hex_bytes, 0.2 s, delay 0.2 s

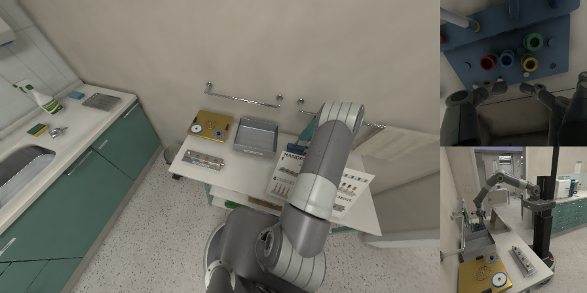R 601 838 464, 0 100 -1, 82 0 -58, 21, tips 0 -24 158, 30 124 157, 0 21 160, -30 124 157. Base. Camera 904, 0 82 57, 100 0 0

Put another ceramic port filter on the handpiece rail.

808868888800800800DC3800800800800800800800800800800800800800800800
